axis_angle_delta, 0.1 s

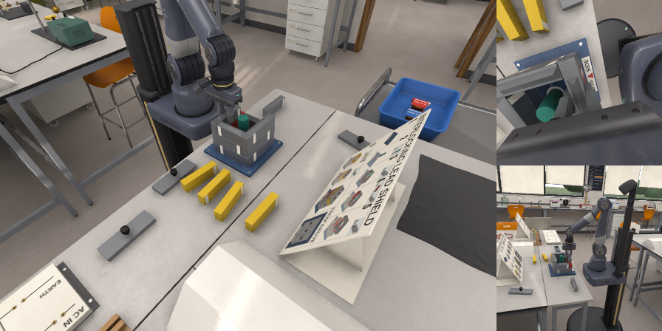R 303 -69 116, -1 -1 -100, -100 0 1, 25. Base. Camera 820 -595 644, -44 54 -72, 79 61 -3

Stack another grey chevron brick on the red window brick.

position: 0.0 0.0 0.4; rotation: -0.86 -0.21 0.47 0.1; gripper: 0.0
base: 0.0 0.0 0.0
